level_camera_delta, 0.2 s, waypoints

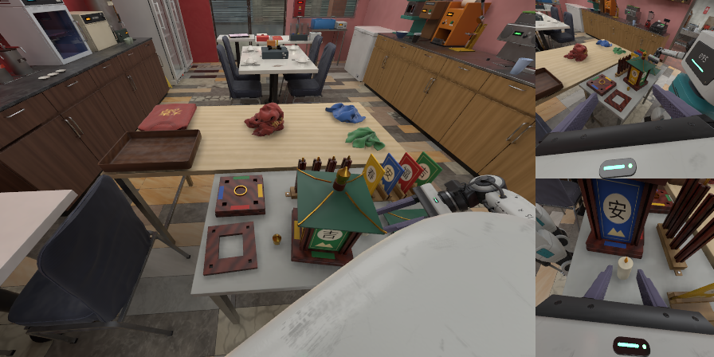R 377 533 335, -74 67 7, 9 0 100, 57. L -383 173 86, 73 44 52, 66 -29 -69, 128. Base. Head -32 45. Camera 609, 0 71 71, 100 0 0

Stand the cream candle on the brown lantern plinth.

R495505500 B500500500 E501500
